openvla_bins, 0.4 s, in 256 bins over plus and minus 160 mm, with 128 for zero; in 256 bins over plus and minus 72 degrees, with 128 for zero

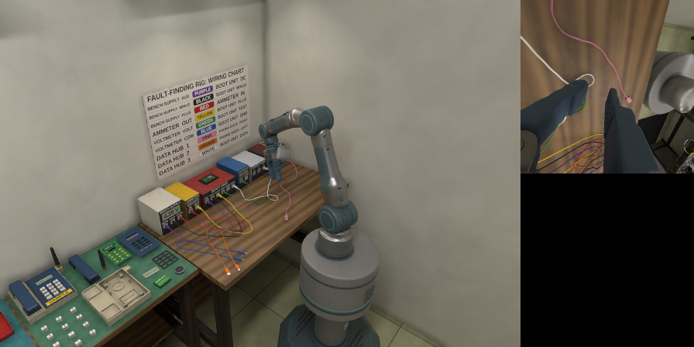R 92 22 1848, 21 95 22, 51 8 -85, 32. Base. Camera 1087, -1 -86 -51

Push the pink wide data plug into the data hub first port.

147 175 69 128 72 97 91 128 128 128
